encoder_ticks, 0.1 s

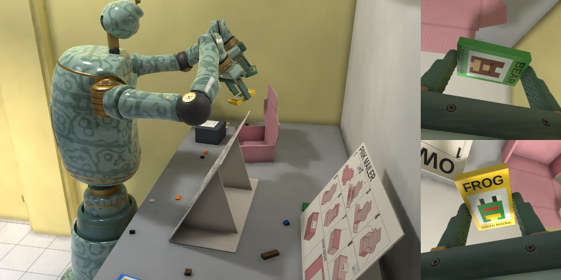R joints 102 43 -63 118 115 -121 85, 527 -163 1111, 54 12 -83, -39 91 -12, 54. L joints 94 27 -52 95 99 -127 84, 630 151 1125, 61 -6 -79, 19 98 7, 84. Torso joints 264. Base. Camera 229 -1429 1495, 13 91 -39, 99 -15 -1
3206,2538,1333,3385,3361,676,3017,54,3114,2359,1459,3131,3171,607,3003,84,264,0,0,2048

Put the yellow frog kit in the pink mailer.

3200,2481,1288,3333,3343,677,3061,52,3112,2359,1460,3129,3168,609,2998,82,264,0,0,2048
